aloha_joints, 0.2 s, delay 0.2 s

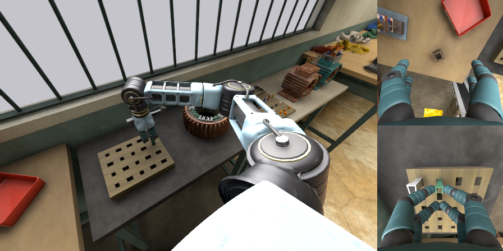R joints 65 52 -68 96 -105 93 57, 496 -258 96, 0 0 -100, -96 28 0, 13, tips 18 -16 131, 19 13 131, -19 6 131, -19 -9 131. L joints 119 52 -108 87 -73 97 -57, 511 295 287, 0 0 -100, 0 -100 0, 112, tips 19 66 131, 19 -66 131, -19 -66 131, -19 66 131. Torso joints 651. Base. Head -49 46. Camera 107 -60 592, 45 -52 -72, -75 -66 0
[2.078, 0.907, -1.877, 1.510, -1.272, 1.690, -0.997, 1.00, 0.019, 0.066, 0.131, 0.019, -0.066, 0.131, -0.019, -0.066, 0.131, -0.019, 0.066, 0.131, 1.129, 0.911, -1.184, 1.682, -1.830, 1.624, 0.995, 0.12, 0.018, -0.016, 0.131, 0.019, 0.013, 0.131, -0.019, 0.006, 0.131, -0.019, -0.009, 0.131, 0.651, 0.000, 0.000, 0.000, -0.853, 0.808]

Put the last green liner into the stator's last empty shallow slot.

[2.078, 0.908, -1.877, 1.510, -1.272, 1.690, -0.997, 1.00, 0.019, 0.066, 0.131, 0.019, -0.066, 0.131, -0.019, -0.066, 0.131, -0.019, 0.066, 0.131, 1.137, 0.913, -1.179, 1.686, -1.823, 1.636, 0.997, 0.00, 0.018, -0.006, 0.127, 0.019, -0.002, 0.124, -0.019, -0.010, 0.123, -0.019, 0.006, 0.124, 0.651, 0.000, 0.000, 0.000, -0.851, 0.807]
